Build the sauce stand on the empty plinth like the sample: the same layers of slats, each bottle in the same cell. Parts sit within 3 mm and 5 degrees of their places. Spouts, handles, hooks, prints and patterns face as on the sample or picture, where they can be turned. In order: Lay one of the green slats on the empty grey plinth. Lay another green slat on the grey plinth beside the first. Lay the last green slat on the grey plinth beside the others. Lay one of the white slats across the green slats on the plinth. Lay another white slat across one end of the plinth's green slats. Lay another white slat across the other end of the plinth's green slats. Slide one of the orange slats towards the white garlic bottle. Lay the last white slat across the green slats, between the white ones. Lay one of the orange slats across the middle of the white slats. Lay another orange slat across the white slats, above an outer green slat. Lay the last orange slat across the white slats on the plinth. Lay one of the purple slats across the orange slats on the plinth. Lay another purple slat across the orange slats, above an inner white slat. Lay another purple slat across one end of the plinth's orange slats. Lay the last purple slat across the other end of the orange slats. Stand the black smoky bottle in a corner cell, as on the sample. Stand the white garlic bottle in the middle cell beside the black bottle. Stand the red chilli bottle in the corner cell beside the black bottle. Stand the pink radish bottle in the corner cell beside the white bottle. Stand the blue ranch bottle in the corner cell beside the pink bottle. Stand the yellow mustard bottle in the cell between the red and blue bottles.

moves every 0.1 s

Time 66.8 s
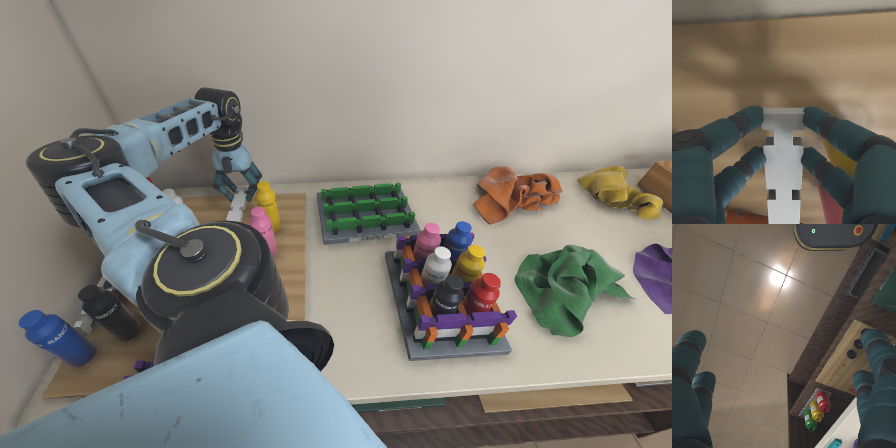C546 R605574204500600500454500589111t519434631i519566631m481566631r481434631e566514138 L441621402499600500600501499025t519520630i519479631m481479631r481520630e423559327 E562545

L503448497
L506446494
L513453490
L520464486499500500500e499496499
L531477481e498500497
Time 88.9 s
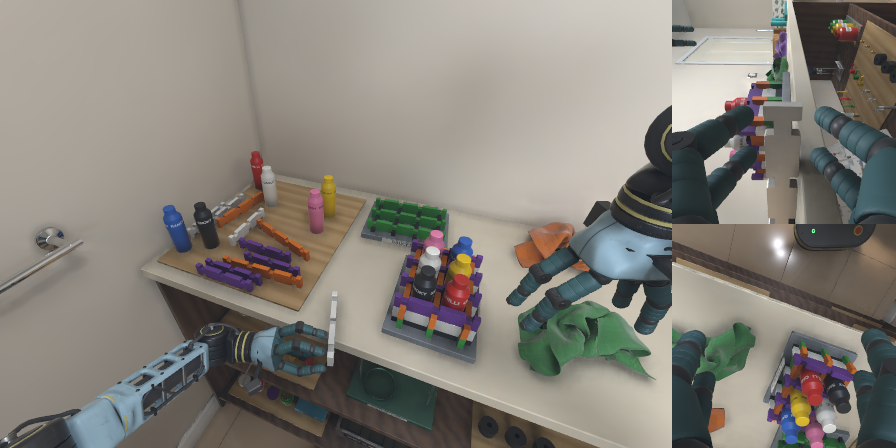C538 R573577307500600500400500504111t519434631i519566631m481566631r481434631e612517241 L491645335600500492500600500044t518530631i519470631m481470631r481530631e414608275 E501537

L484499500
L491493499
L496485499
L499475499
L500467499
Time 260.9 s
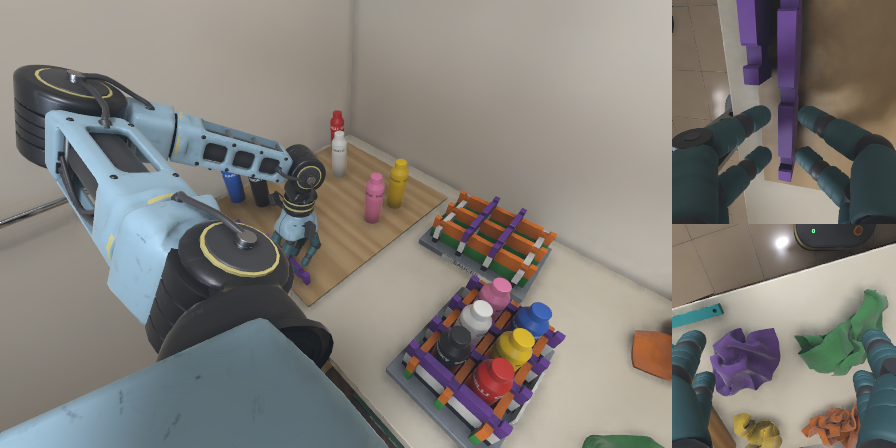C546 R605574204500600500454500589111t519434631i519566631m481566631r481434631e566514138 L477634354484598486573521565019t519518631i519482631m481482631r481518631e427541331 E562545

L499508499
hold
hold
hold
Lt500495500i500505500m500505500r500495500
hold
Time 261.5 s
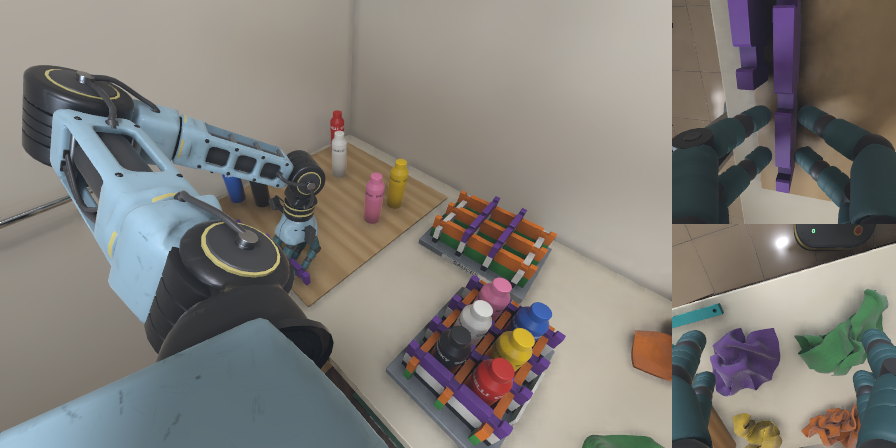C546 R605574204500600500454500589111t519434631i519566631m481566631r481434631e566514138 L477636354484598486573521565017t519517631i519483631m481483631r481517631e428542331 E562545

Lt500495500i500506500m500505500r500495500
Lt500495500i500506500m500505500r500495500
Lt500499500i500501500m500501500r500499500
Lt500488494i500519491m500519491r500482491
Lt500477487i500535477m500534478r500466478
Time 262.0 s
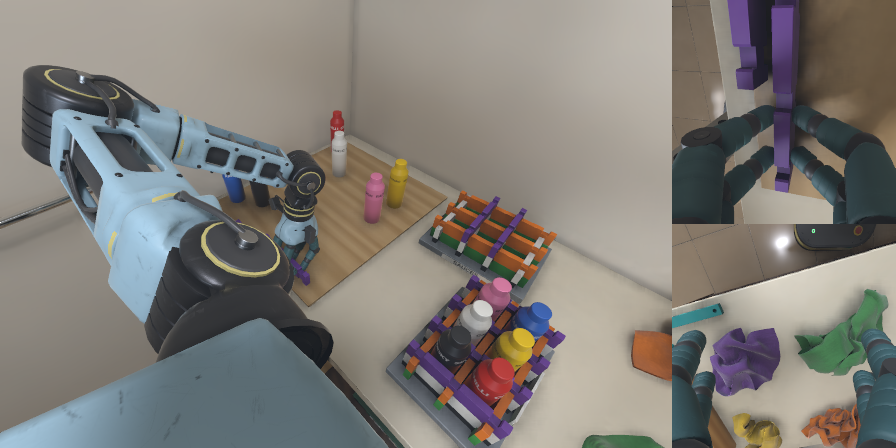C546 R605574204500600500454500589111t519434631i519566631m481566631r481434631e566514138 L477636354484598486573521565008t519512631i519488632m481488631r481512631e428542331 E562545

Lt500470479i500543464m500542465r500457465
Lt500471480i500542465m500541466r500459466
Lt500472482m500541467
L500498499r500459467
L500493499
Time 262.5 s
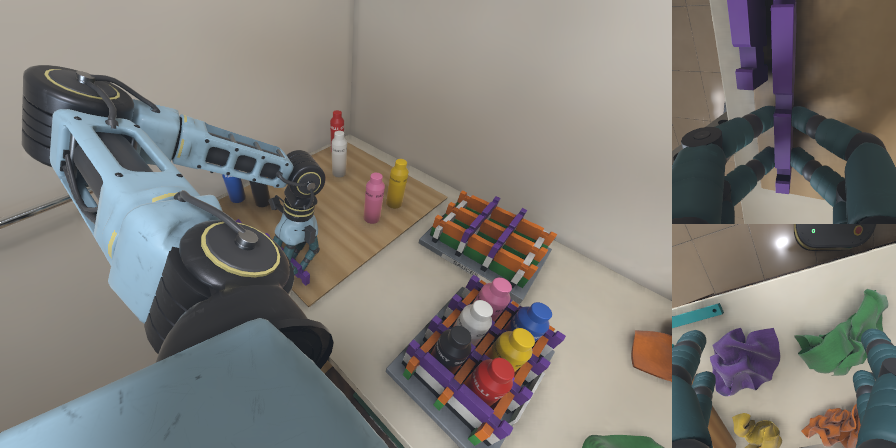C546 R605574204500600500454500589111t519434631i519566631m481566631r481434631e566514138 L477636354484598486573521565005t519510630i519489631m481489630r481511630e428542331 E562545

L503486498500501500500
L515478495500506499500
L529472492501512499500
L543472491501518498500
L552475490501521498500e518519522
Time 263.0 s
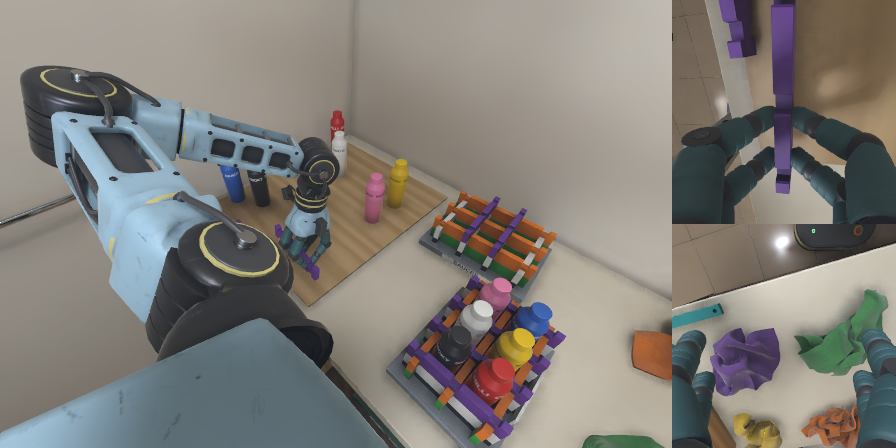C546 R605574204500600500454500589111t519434631i519566631m481566631r481434631e566514138 L485627353484598489580520557005t519510630i519489631m481489630r481511630e429542333 E562545

L556480493501523497500
L557483495501524497500
L555485498501524497500
L554486500501524497500
L553487503501523497500
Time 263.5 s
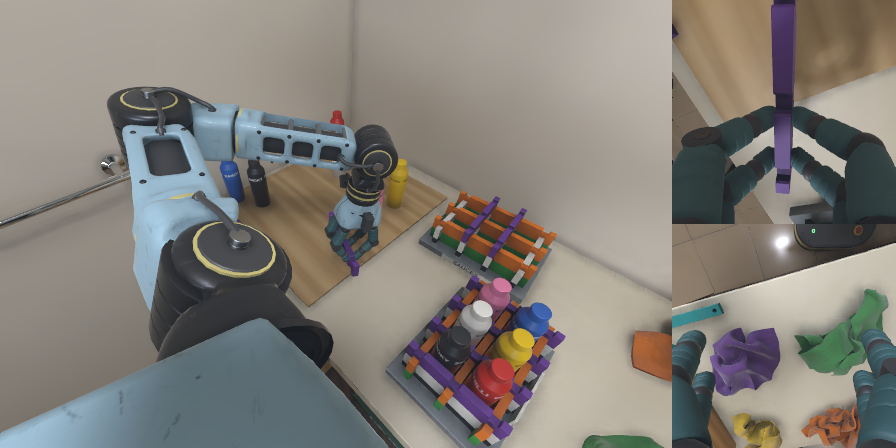C546 R604574204500600500454500589111t519434631i519566631m481566631r481434631e566514138 L509620351485599495595516526005t519510630i519489631m481489630r481511630e442552344 E562545

L553488506501523497500
L552489509501523496500
L549490511501523496500
L546490513500522496500
L542491515500521497500
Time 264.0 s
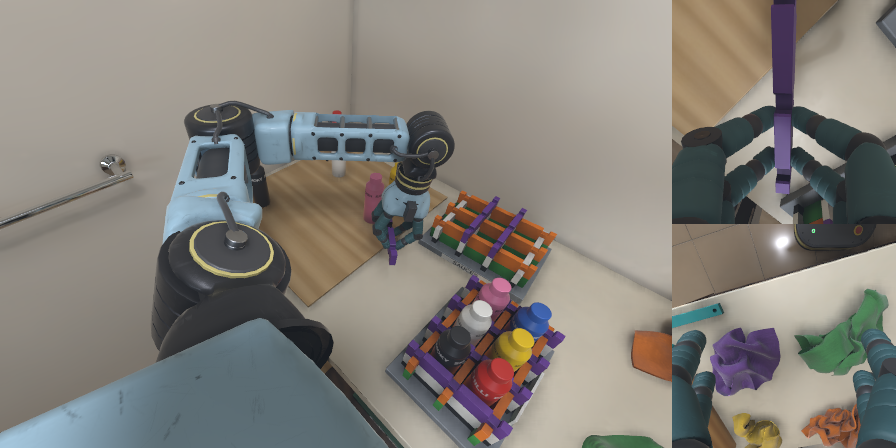C546 R604574204500600500454500589111t519434631i519566631m481566631r481434631e566514138 L531615355488599500599512493005t519510630i519489631m481489630r481511630e460560351 E562545

L538492516500520497500
L535493517500518497500
L533494518500517497500
L531495519501516497500
L529495519501515498500
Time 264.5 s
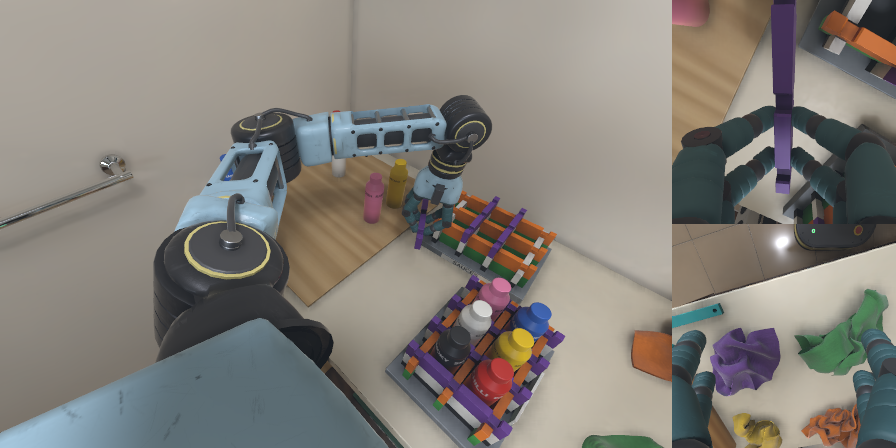C546 R604574204500600500454500589111t519434631i519566631m481566631r481434631e566514138 L546613362492600502594508466005t519510630i519489631m481489630r481511630e475564352 E562545

L527496520500515498500
L525496520500514498500
L524497520500514498500
L523497520500513498500
L521498521500512498500
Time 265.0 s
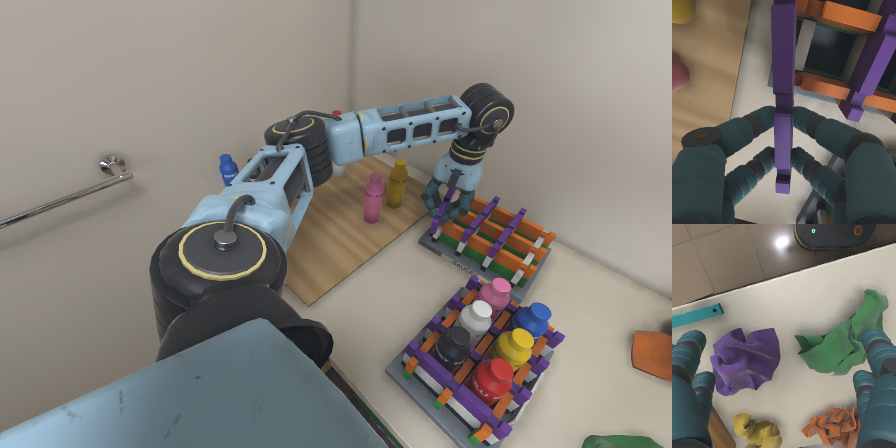C546 R604574204500600500454500589111t519434631i519566631m481566631r481434631e566514137 L558611371494600502585506447005t519510630i519489631m481489630r481511630e487565351 E562545

L520499521500512498500
L519501522500512498500
L519504522501512498500
L517508521501510498500
L511512514501507499500t500473483i500542464m500541466
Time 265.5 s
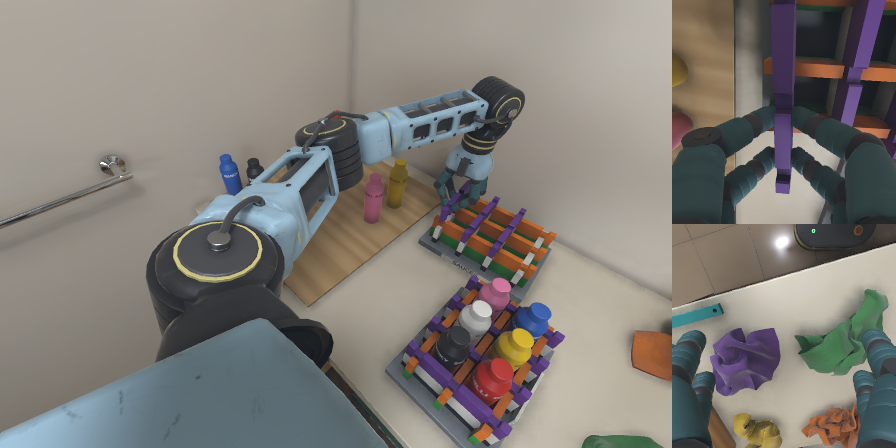C546 R604574204500600500454500589111t519434631i519566631m481566631r481434631e565514137 L567612379497600501574503433005t519510630i519489631m481489630r481511630e499564348 E562545

L505513508
hold
L499504501
hold
hold
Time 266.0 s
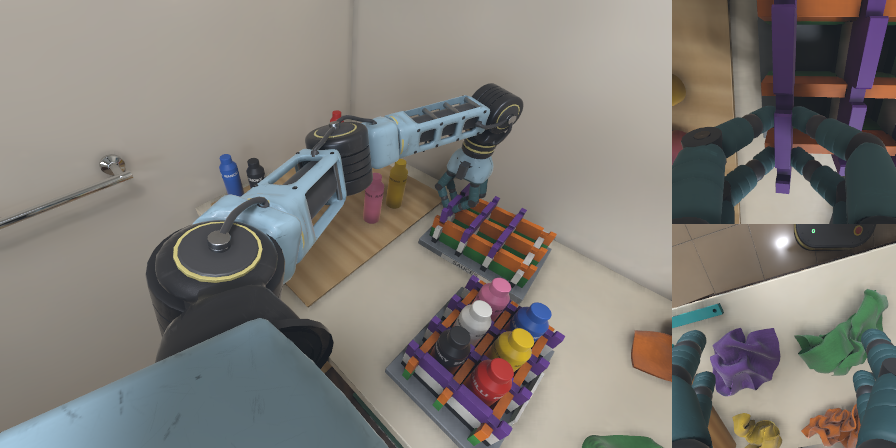C546 R604574204500600500454500589111t519434631i519566631m481566631r481434631e565514137 L569616382497600502572504431005t519510630i519489631m481489630r481511630e501565347 E562545

hold
L498501499501500500500
L498502499502500501500
L498502499503501503500
L498503499503501504500
L499504499503501503500
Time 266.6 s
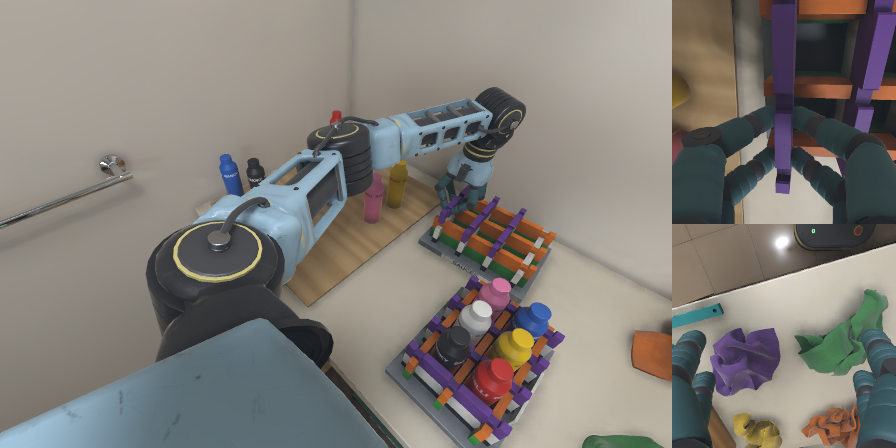C546 R604574204500600500454500589111t519434631i519566631m481566631r481434631e566514137 L568617382494600505571508430005t519510630i519489631m481489630r481511630e501565347 E562545

L499506499502500502500
L499508499
L498510499501500501500
L498510500
L499509500
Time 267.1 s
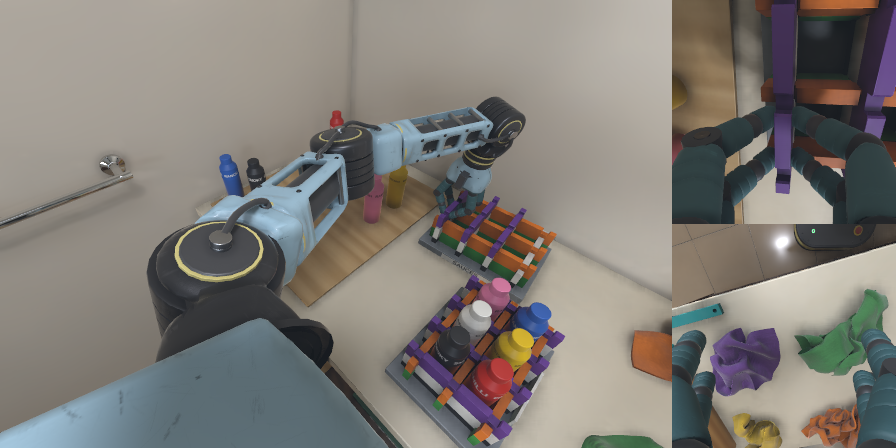C546 R604574204500600500454500589111t519434631i519566631m481566631r481434631e565514137 L568621382492599507571510430005t519510630i519489631m481489630r481511630e502566346 E562545

L499506499
hold
L499501499
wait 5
Lt500474484
hold
hold
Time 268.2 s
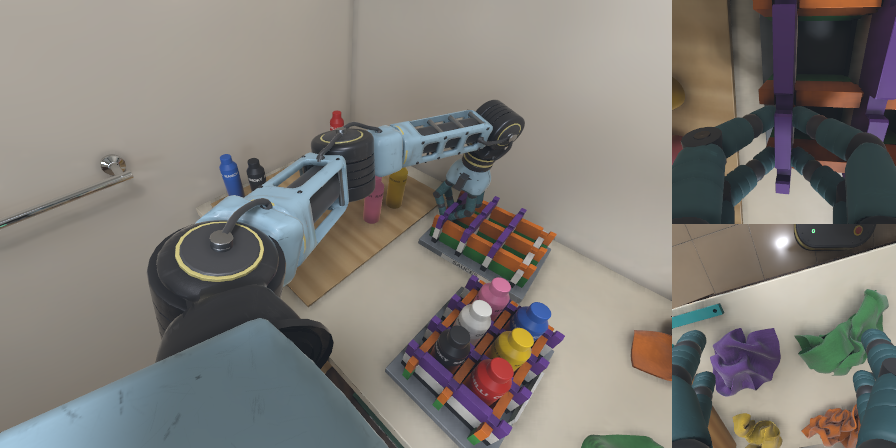C546 R604574204500600500454500589111t519434631i519566631m481566631r481434631e566514138 L568622382492599507571511431005t519511630i519490630m481489630r481511630e503567346 E562545

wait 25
Lt500478489i500536473m500535475r500465475
Lt500491497i500516493m500515493r500485493
Lt500501500i500499500m500499500r500501500
Lt500503500i500497500m500497500r500503500
Lt500504500i500496500m500496500r500504500
Li500497500m500497500
Lt500503500r500502500
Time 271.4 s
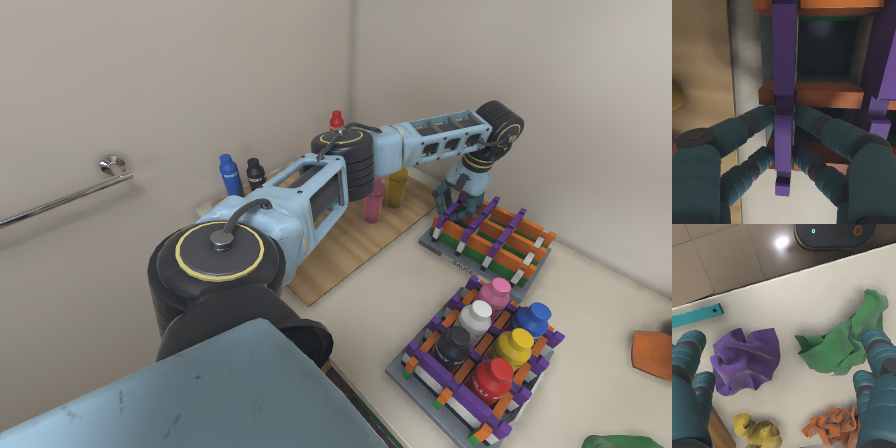C546 R604574204500600500454500589111t519434631i519566631m481566631r481434631e566514137 L568622382492599507571511430014t519515630i519485631m481485631r481515631e502567346 E562545

hold
Lr500501500
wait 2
L499494499
L498486499
L496470499500499500500
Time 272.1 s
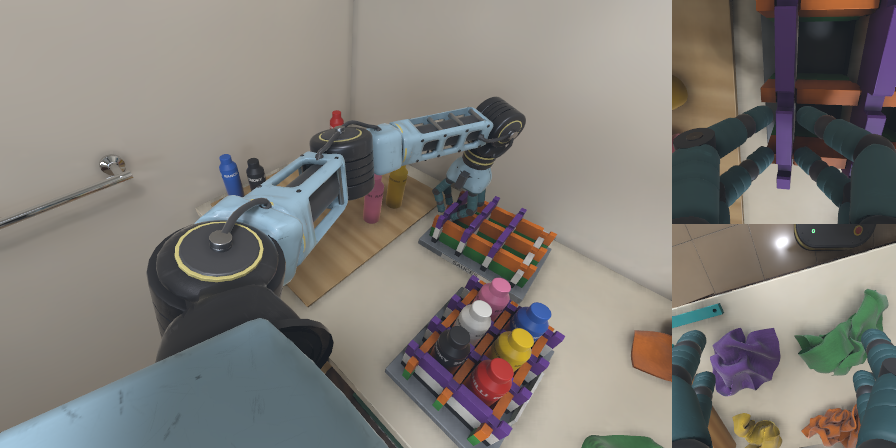C546 R604574204500600500454500589111t519434631i519566631m481566631r481434631e565514137 L568620382492599507571511430016t519517630i519484631m481484631r481516631e502566346 E562545

L492457499500497500500i500498500m500498500r500502500
L482449499500494499500t500501500i500497500
L471449499499490499500t500502501m500498500
L460457499499487499500m500498500
L453468500499485500500r500501500
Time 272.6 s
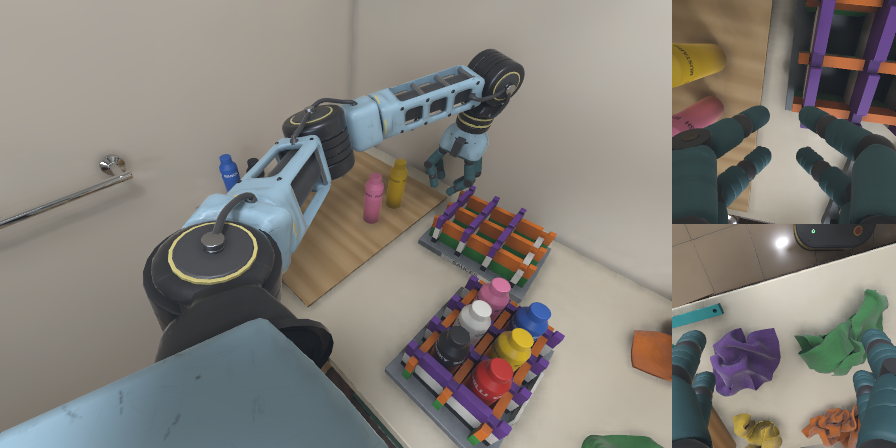C546 R604574204500600500454500589111t519434631i519566631m481566631r481434631e565514137 L558600382493600506579509440021t519519631i519481631m481482631r481518631e494560350 E562545

L448479500499483500500
L446487499499482500500
L445493499499481499500
L444498499498481499500
L444502499498481499500
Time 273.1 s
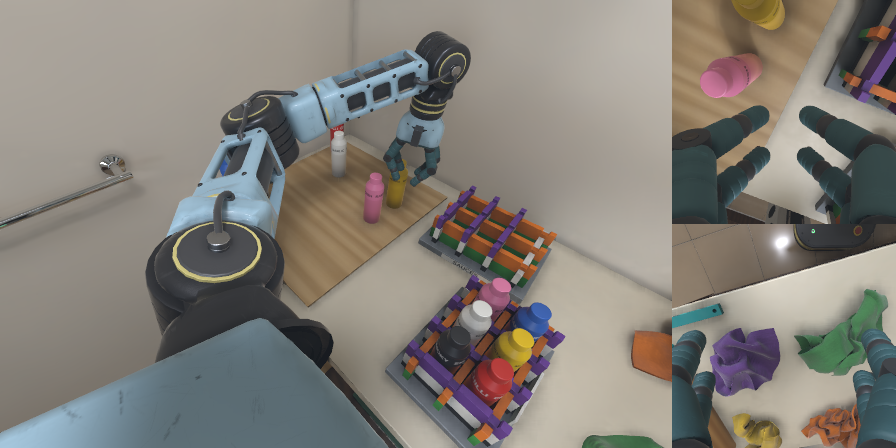C546 R604574204500600500454500589111t519434631i519566631m481566631r481434631e566514137 L536596382494600504592507462021t519519631i519481631m481481631r481519631e472558353 E562545

L443506499499481500500
L443508498499480500500
L443510499499480499500
L442512499499480499500
L441514499499480499500
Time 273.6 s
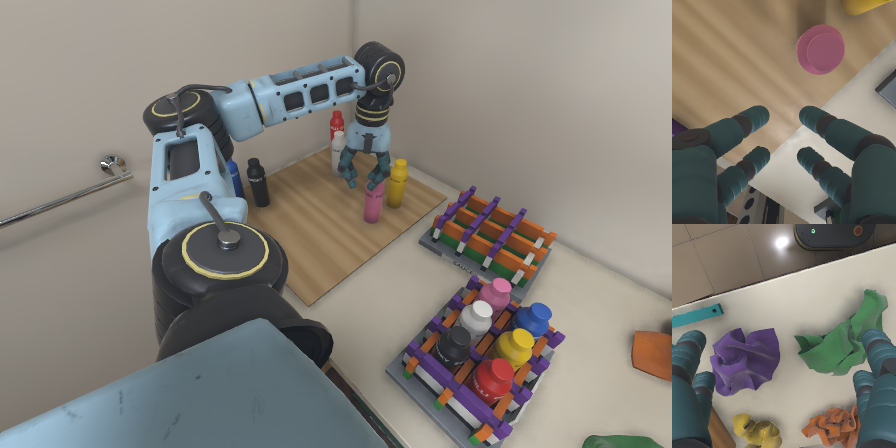C546 R604574204500600500454500589111t519434631i519566631m481566631r481434631e566514138 L512600382495600501599505490021t519519631i519481631m481481631r481519631e450554348 E562545

L440515498499480499500e454488475
L439515498500479499500e456488471
L438517498500479499500
L435518499500478499500
L433519499500477499500
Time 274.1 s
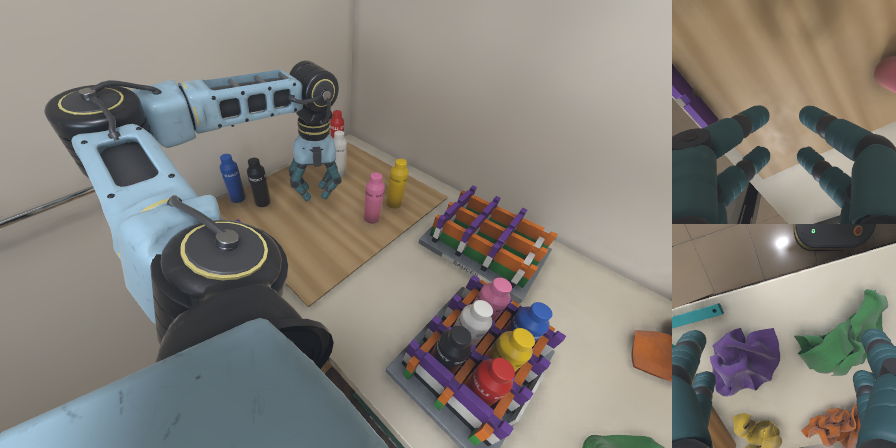C546 R604574204500600500454500589111t519434631i519566631m481566631r481434631e566514138 L486608382497600499598503521021t519519631i519481631m481481631r481519631e431548335 E562545

L432520499500477499500
L432521498500477499500e473492466
L432522498501477499500e477495468
L433523498501477499500e480498470
L435524498501478499500e484499474
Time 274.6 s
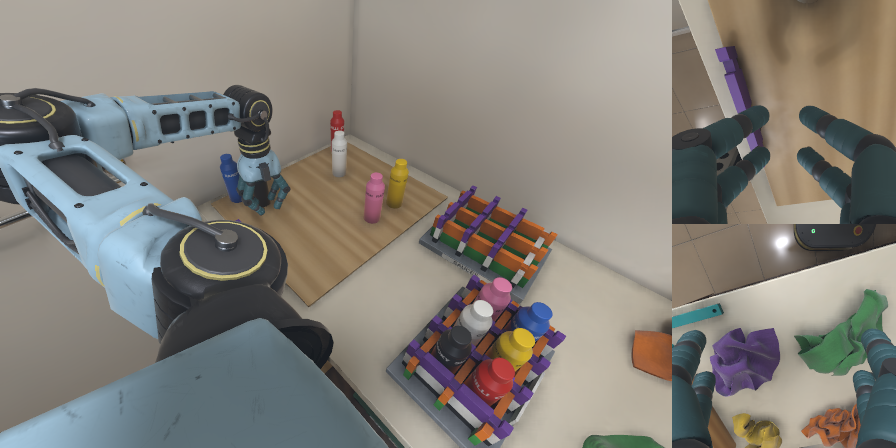C546 R605574204500600500454500589111t519434631i519566631m481566631r481434631e566514138 L457617383499600499585501553021t519519631i519481631m481481631r481519631e419544321 E562545

L444525498501481499500e489500481
L454526498501485500500e493502488
L471523499501490500500e496504494
L485519499
L495511499
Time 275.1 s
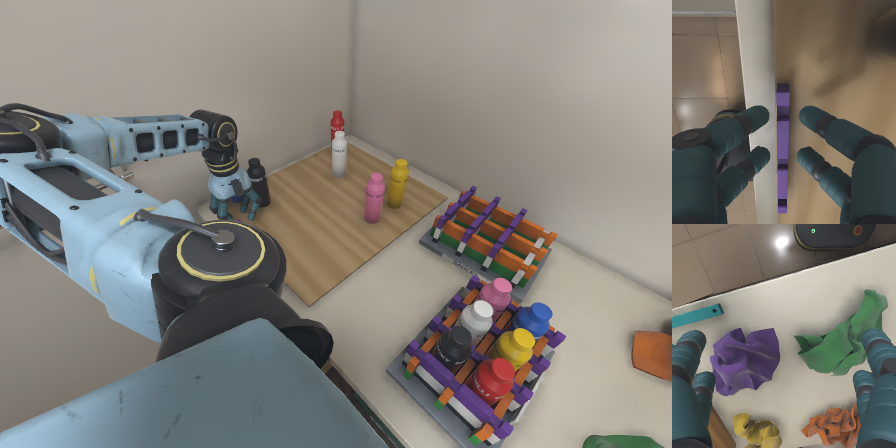C546 R605574204500600500454500589111t519434631i519566631m481566631r481434631e567514138 L443627383500600500574500567021t519519631i519481631m481481631r481519631e416546316 E562545

L499505499
L500501499
hold
hold
L500504499
L499508500
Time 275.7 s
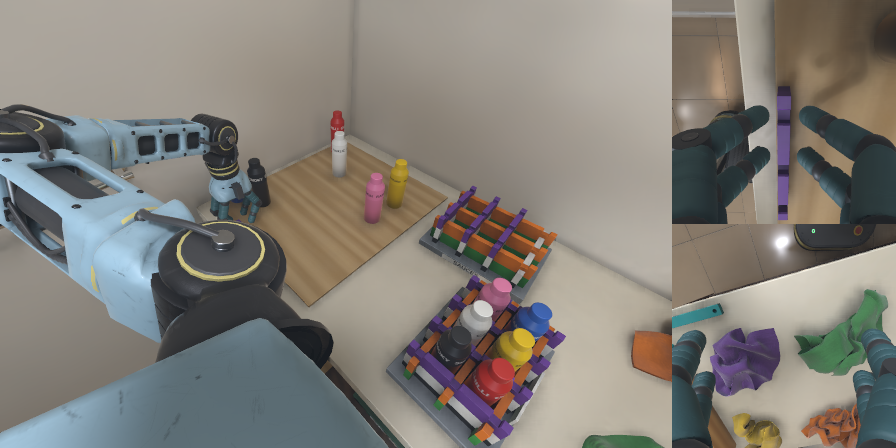C546 R605574204500600500454500589111t519434631i519566631m481566631r481434631e566514138 L442629383500600500574500567021t519519631i519481631m481481631r481519631e416546316 E562545

L499514500
L499518500
L500517499
L500513499
L500507499
